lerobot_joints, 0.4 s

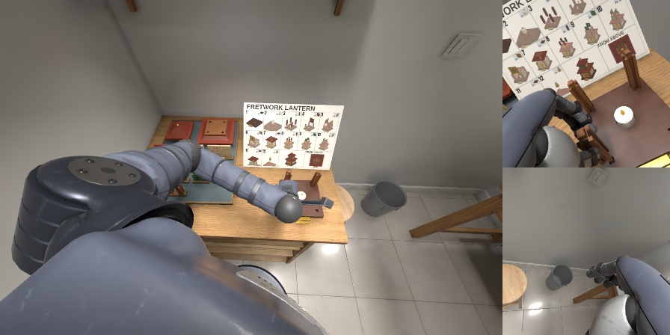R joints -20 132 28 111 101 -50 46, 529 -290 531, 0 0 -100, 100 0 0, 96, tips 15 -12 123, 21 106 124, 4 106 125, -13 107 122, -28 104 102. L joints 42 30 -88 114 4 -96 122, 430 83 130, 14 -15 -98, -83 -56 -3, 15, tips 15 -32 124, 23 -62 125, 7 -62 125, -10 -43 56, -22 -42 51. Torso joints 898. Base. Head 35 56. Camera 108 41 767, 46 32 -83, 58 -82 0
{"right_j1.pos": -19.8, "right_j2.pos": 131.7, "right_j3.pos": 27.8, "right_j4.pos": 110.8, "right_j5.pos": 101.0, "right_j6.pos": -49.9, "right_j7.pos": 46.5, "right_grip.pos": 100, "right_thumb_x.pos": 14.9, "right_thumb_y.pos": -12.1, "right_thumb_z.pos": 123.1, "right_index_x.pos": 21.1, "right_index_y.pos": 105.7, "right_index_z.pos": 124.2, "right_middle_x.pos": 4.0, "right_middle_y.pos": 106.3, "right_middle_z.pos": 125.3, "right_ring_x.pos": -12.5, "right_ring_y.pos": 106.7, "right_ring_z.pos": 121.6, "right_little_x.pos": -28.2, "right_little_y.pos": 104.4, "right_little_z.pos": 102.2, "left_j1.pos": 41.6, "left_j2.pos": 30.1, "left_j3.pos": -88.1, "left_j4.pos": 113.9, "left_j5.pos": 3.7, "left_j6.pos": -96.4, "left_j7.pos": 121.7, "left_grip.pos": 16, "left_thumb_x.pos": 14.6, "left_thumb_y.pos": -31.8, "left_thumb_z.pos": 124.4, "left_index_x.pos": 23.3, "left_index_y.pos": -61.8, "left_index_z.pos": 124.9, "left_middle_x.pos": 6.6, "left_middle_y.pos": -61.6, "left_middle_z.pos": 125.4, "left_ring_x.pos": -10.0, "left_ring_y.pos": -43.3, "left_ring_z.pos": 55.7, "left_little_x.pos": -21.7, "left_little_y.pos": -41.6, "left_little_z.pos": 50.8, "t1.pos": 897.9, "forward.pos": 0.0, "left.pos": 0.0, "turn_left.pos": 0.0, "pan.pos": 35.1, "tilt.pos": 56.0}

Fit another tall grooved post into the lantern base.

{"right_j1.pos": -19.8, "right_j2.pos": 131.7, "right_j3.pos": 27.8, "right_j4.pos": 110.9, "right_j5.pos": 100.9, "right_j6.pos": -49.9, "right_j7.pos": 46.5, "right_grip.pos": 100, "right_thumb_x.pos": 14.9, "right_thumb_y.pos": -12.0, "right_thumb_z.pos": 123.1, "right_index_x.pos": 21.1, "right_index_y.pos": 105.6, "right_index_z.pos": 124.3, "right_middle_x.pos": 3.9, "right_middle_y.pos": 106.3, "right_middle_z.pos": 125.3, "right_ring_x.pos": -12.6, "right_ring_y.pos": 106.7, "right_ring_z.pos": 121.6, "right_little_x.pos": -28.2, "right_little_y.pos": 104.3, "right_little_z.pos": 102.2, "left_j1.pos": 40.9, "left_j2.pos": 30.7, "left_j3.pos": -88.3, "left_j4.pos": 113.3, "left_j5.pos": 2.9, "left_j6.pos": -94.0, "left_j7.pos": 122.2, "left_grip.pos": 0, "left_thumb_x.pos": 14.6, "left_thumb_y.pos": -39.8, "left_thumb_z.pos": 122.5, "left_index_x.pos": 22.8, "left_index_y.pos": -58.5, "left_index_z.pos": 123.9, "left_middle_x.pos": 6.3, "left_middle_y.pos": -56.5, "left_middle_z.pos": 123.3, "left_ring_x.pos": -10.4, "left_ring_y.pos": -42.9, "left_ring_z.pos": 55.8, "left_little_x.pos": -21.3, "left_little_y.pos": -41.6, "left_little_z.pos": 50.7, "t1.pos": 897.9, "forward.pos": 0.0, "left.pos": 0.0, "turn_left.pos": 0.0, "pan.pos": 35.0, "tilt.pos": 56.0}
